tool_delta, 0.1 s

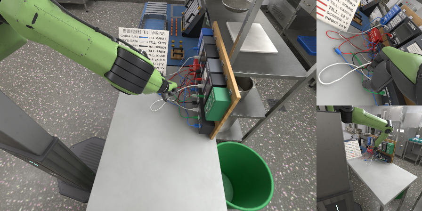R 70 655 557, 14 99 -4, 55 -4 83, 16, tips 15 25 124, 16 68 125, 7 43 74, -10 41 66. Base. Camera 1628, 2 79 61, 100 -2 0

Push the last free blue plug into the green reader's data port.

R499500500500500500501t500501500i500500500m500500500r500500500 B500500501
